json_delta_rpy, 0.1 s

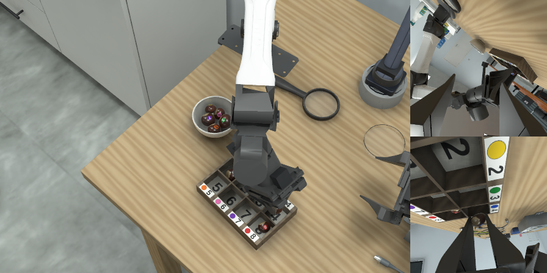R 400 -29 48, 12 62 -78, -98 19 0, 23. L 274 103 117, 3 -96 -27, 86 16 -48, 75. Camera 819 168 1093, -38 -34 -86, -60 80 -4

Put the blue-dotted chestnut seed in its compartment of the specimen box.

{"right": {"position": {"x": 0.1, "y": 0.0, "z": -5.8}, "grip": 0.28}}
